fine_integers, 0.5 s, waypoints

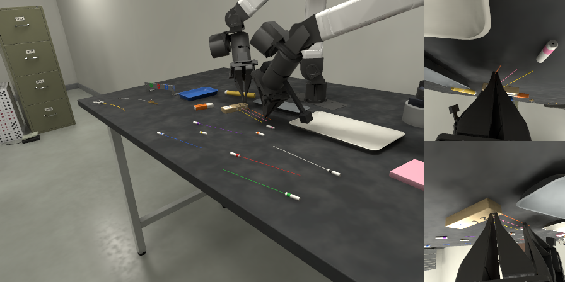R 271 -391 877, 28 52 -80, -87 50 2, 3. L 286 -263 866, -3 -67 -74, 100 -7 2, 0. Camera 767 356 1142, -40 -82 -41, -88 47 -8
27112,-39133,87717,-12788,22235,4458,295,28633,-26274,86621,18701,17231,-6950,0

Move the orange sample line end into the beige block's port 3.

27024,-39074,87866,-12836,22208,4534,299,28535,-26280,86341,18718,17213,-7019,1278
